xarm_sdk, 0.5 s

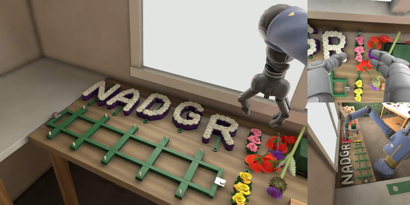R 803 -558 156, 19 -7 -98, -31 -95 1, 69, tips 0 -47 177, 15 45 178, -15 45 178. Base. Camera 59 -315 683, 80 14 -58, 19 -98 2
arm.set_servo_cartesian([802.8, -557.9, 155.7, 179.4, -12.0, -17.8])
arm.set_gripper_position(385)
arm.move_thumb(0.0, -46.9, 176.6)
arm.move_index(15.2, 44.6, 178.0)
arm.move_middle(-15.2, 44.6, 178.0)
base.move(0.0, 0.0, 0.0)

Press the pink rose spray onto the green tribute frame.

arm.set_servo_cartesian([807.2, -555.8, 90.3, 179.4, -11.7, -16.3])
arm.set_gripper_position(388)
arm.move_thumb(0.0, -46.7, 176.6)
arm.move_index(15.2, 44.9, 178.0)
arm.move_middle(-15.2, 44.9, 178.0)
